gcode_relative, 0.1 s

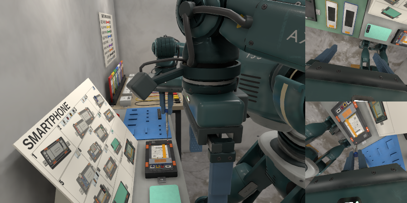R 326 -96 968, 0 0 -100, 94 -33 0, 13. L 300 315 1051, 0 0 -100, 0 -100 0, 110. Base. Camera 368 562 1248, 1 -94 -35, -100 1 -5

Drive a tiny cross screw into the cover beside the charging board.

T1 G91 G1 X0.3 Y-0.9 Z-1.0 A0.0 B-0.1 C-10.0 S0.2
